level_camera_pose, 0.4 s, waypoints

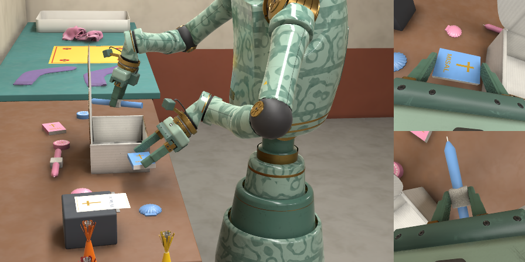R -247 563 1893, -31 95 7, 27 2 96, 33. L -125 584 1474, -79 57 -24, -28 1 96, 84. Base. Camera 667, 1 33 94, 100 -3 0
R438641723469595507527502596033 L469646619421557476472501596084 B500500500

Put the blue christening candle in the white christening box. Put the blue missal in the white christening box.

R442628719477597511555504583023 L469644618421556476472501596074
